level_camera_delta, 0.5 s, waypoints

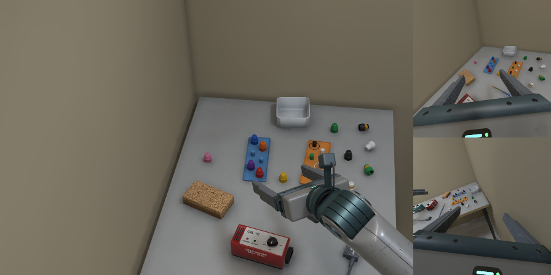R 677 930 1165, -86 41 29, 46 40 79, 128. L 90 935 878, -35 48 80, 92 4 38, 104. Camera 1113, -5 67 74, 100 7 0

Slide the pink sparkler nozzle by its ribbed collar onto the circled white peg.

R500500500500500500500 L432537608481480485470
